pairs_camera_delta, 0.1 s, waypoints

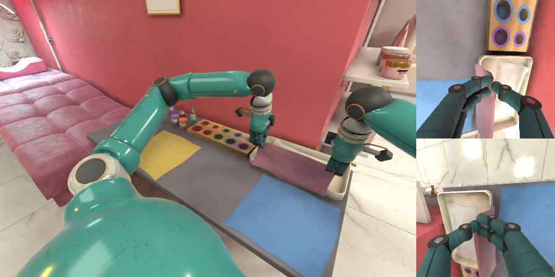R 357 89 547, 19 67 72, -58 67 -47, 0, tips 0 -18 143, 12 -7 144, -12 -9 142. L 181 15 662, 19 67 71, 58 -66 47, 0, tips 0 19 145, 12 3 145, -12 3 145. Base. Camera 503, -2 -83 -55

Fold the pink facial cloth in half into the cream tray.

R: position x=+20 y=-2 z=+29 rotation rx=-0.4 ry=+0.0 rz=+0.1 grip=+1 thumb thumb_x=+0 thumb_y=+3 thumb_z=-1 index index_x=+0 index_y=-3 index_z=-2 middle middle_x=+0 middle_y=-2 middle_z=-1 | L: position x=+20 y=-2 z=+29 rotation rx=-0.6 ry=+0.0 rz=-0.1 grip=+1 thumb thumb_x=+0 thumb_y=-11 thumb_z=-4 index index_x=+0 index_y=+8 index_z=-4 middle middle_x=+0 middle_y=+7 middle_z=-4 | base forward=+0 left=+0 turn_left=+0.0
